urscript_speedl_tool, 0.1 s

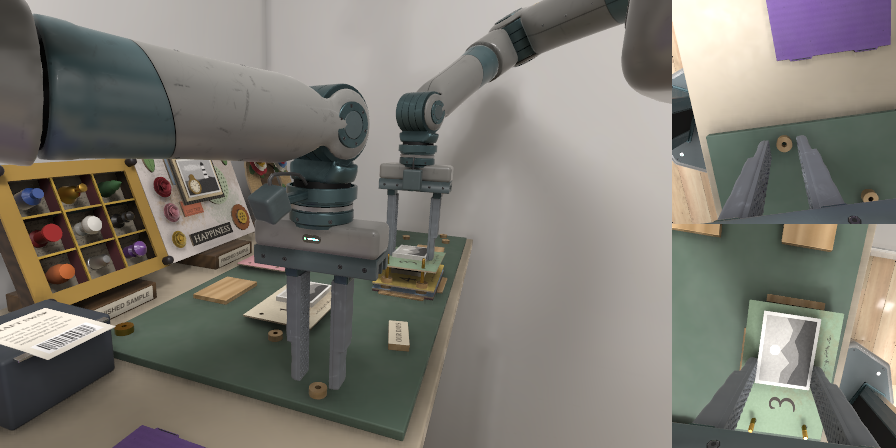R 151 222 771, 0 100 -1, 94 0 -35, 63. L -12 253 404, 0 100 0, -94 0 35, 32. Base. Camera 295, 1 22 98, 100 -3 0

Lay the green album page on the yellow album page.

speedl(in_tool([0.003, 0.002, 0.036, 0.01, 0.03, 0.00]), a=5) # right
rq_move(139) # right
speedl(in_tool([-0.003, 0.002, 0.038, 0.00, 0.00, 0.00]), a=5) # left
rq_move(191) # left
set_base([0.000, 0.000, 0.00])
